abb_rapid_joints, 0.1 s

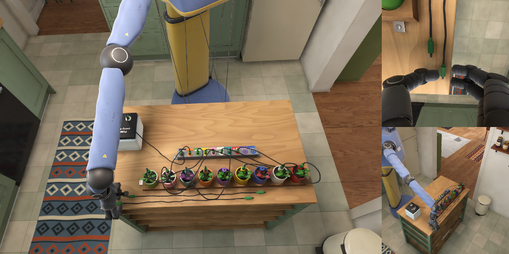R joints 75 49 -112 20 -67 27 100, 765 -921 911, 0 0 -100, 86 -52 0, 23, tips 0 -23 159, 15 22 160, -15 22 160. Torso joints 911. Base. Camera 1198 -736 2071, -45 23 -87, 52 85 -4
MoveAbsJ [74.9,48.7,-112.2,20.0,-66.7,26.9,100.1], vmax, fine, tool0;
g_MoveTo 22.7;
Set_thumb [0.0,-23.3,158.7];
Set_index [15.2,22.1,159.9];
Set_middle [-15.2,21.9,160.2];
Set_torso [910.7];
Set_base [0.0,0.0,0.0];

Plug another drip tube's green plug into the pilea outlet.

MoveAbsJ [73.8,48.3,-111.9,20.2,-65.8,26.4,100.4], vmax, fine, tool0;
g_MoveTo 22.5;
Set_thumb [0.0,-23.4,158.8];
Set_index [15.2,21.6,160.3];
Set_middle [-15.2,21.7,160.2];
